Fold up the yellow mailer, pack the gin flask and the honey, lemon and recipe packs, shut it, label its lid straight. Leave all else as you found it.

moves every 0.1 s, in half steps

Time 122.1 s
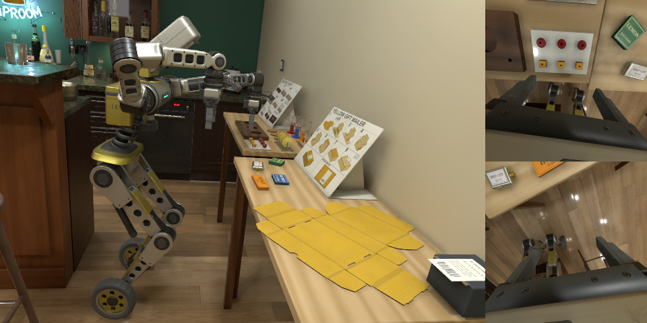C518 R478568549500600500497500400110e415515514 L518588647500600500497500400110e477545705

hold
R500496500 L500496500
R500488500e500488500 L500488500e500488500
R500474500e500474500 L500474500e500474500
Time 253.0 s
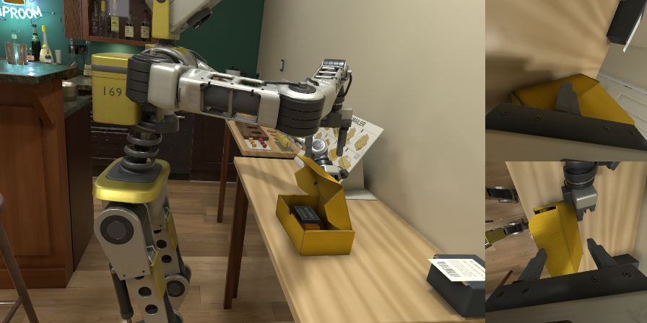C518 R560564470507600502598493518078e527524405 L577608475515564425512423437000e517547560

R476540494
R461556492500500500495
R457566493
R463570493500500500492
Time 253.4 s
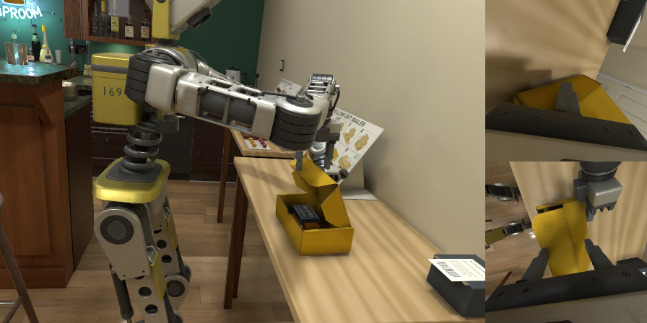C518 R555573468507600502598492519069e525531400 L577608475515564425512423437000e517547560

R471572493501500496500 L500500500
R478572494501500489490
R493550498504500476500
R504528501506500469490
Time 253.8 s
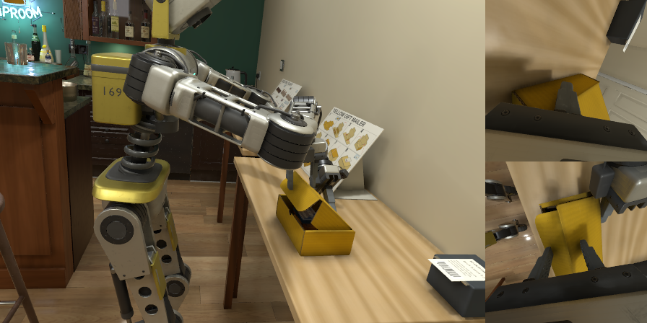C518 R549588467517599503597483519053e522538396 L577608475515564425512423437000e517547560

R511514501507500465500e488508478
R511514501505500465495e491504482
R508516500506500461500e487514481
R504522499510500458500
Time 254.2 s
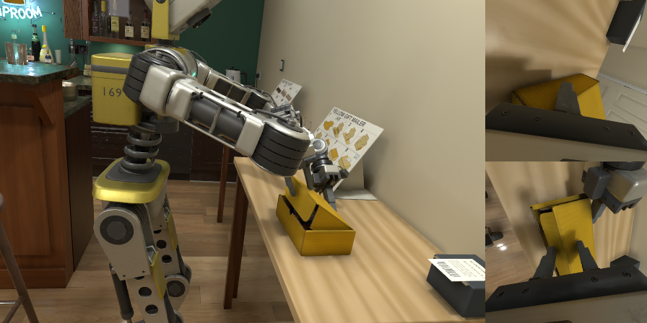C518 R550591467541591508589458518041e519540392 L577608475515564425512423437000e517547560

R498528499510502460500
R496530499506502469511
R489526499499500502500
R484518496491500537510
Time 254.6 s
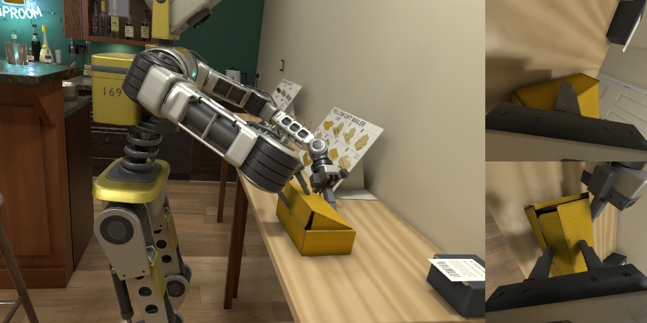C518 R548596467556582511581443516052e516545389 L577608475515564425512423437000e517547560

R480518495488500557500
R480518495487500561500
R482518496488500557500
R487516497490500548500
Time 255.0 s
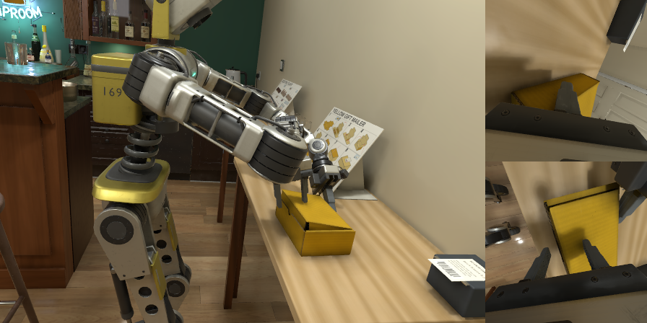C518 R544600466518598503597482519063e519543394 L576608475515564425512423437000e517547560

R494514500495500535500
R494522500495500522500
R494526500497500513500
hold
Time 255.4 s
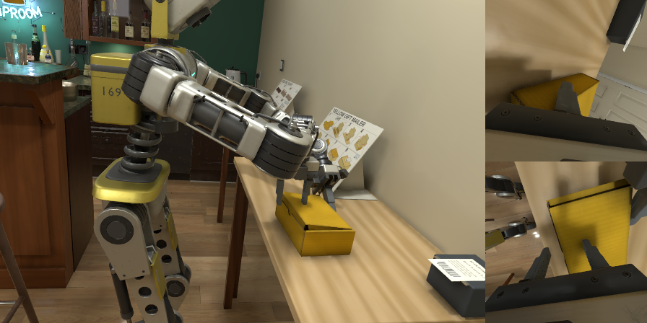C518 R544599466503600501598497519062e521542397 L576608475515564425512423437000e517547560

hold
hold
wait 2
L504502501
hold
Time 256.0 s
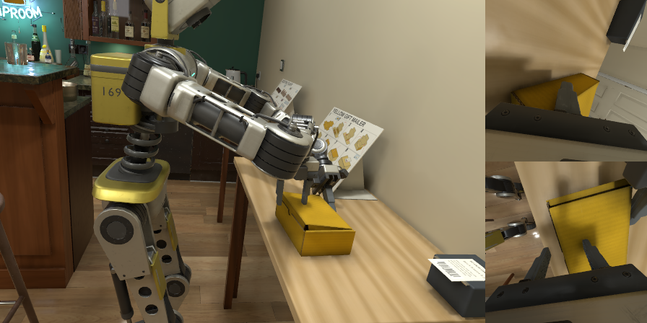C518 R544599466504600501598496519062e521542397 L576608475515564425512423437000e517547560

hold
R494526500498500509503
hold
hold
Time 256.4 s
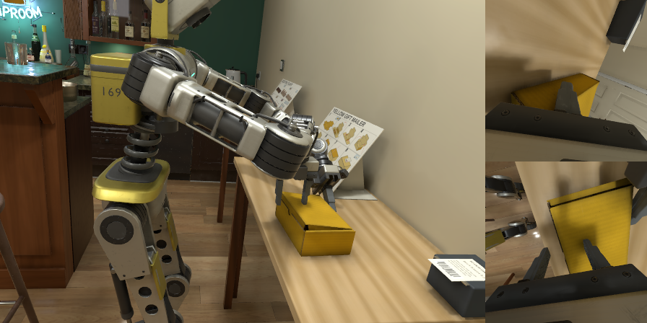C518 R543599466503600501598497519065e521542397 L576608475515564425512423437000e517547560

hold
hold
R502496491 L506478515
R513468478499498504500 L509456527502504499534
R547452450503498489500 L504450532513524493500
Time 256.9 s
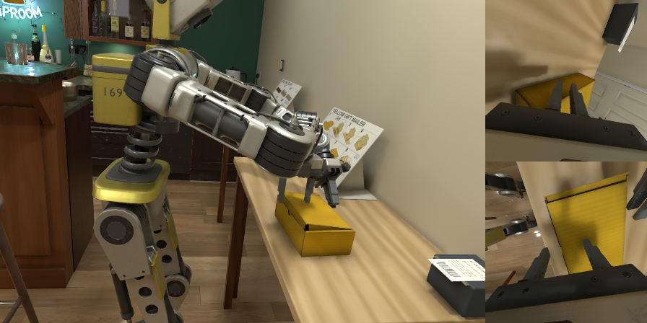C518 R546595463503600501598497520065e521541396 L578602479513565425509424435030e517544563

R576454428507500473465e476464432 L495456526525546485500e516448492
R594478417512500458500 L489464521532558479500
R599498420515498446500 L485472521534560479500
R596506425515498440500 L480478520534560479500
